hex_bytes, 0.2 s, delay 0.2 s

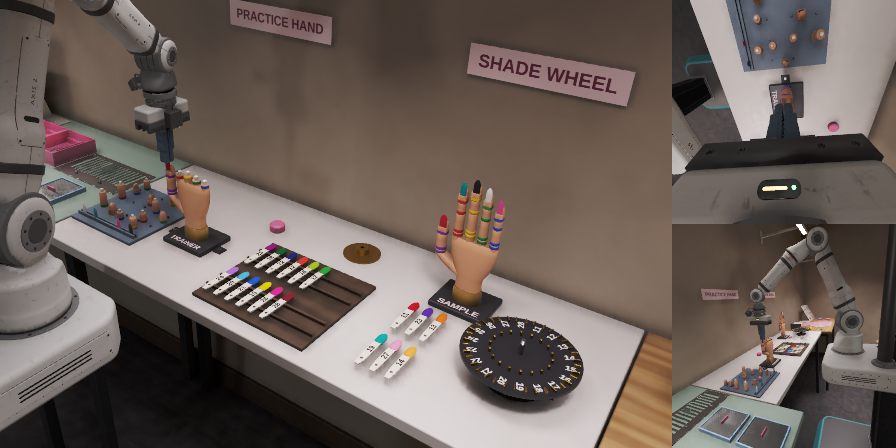R -351 564 1296, 1 100 0, 58 -1 82, 1. Base. Camera 1558, 2 49 87, 100 -4 0

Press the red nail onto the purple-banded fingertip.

8047FF817800800800FFF800800800
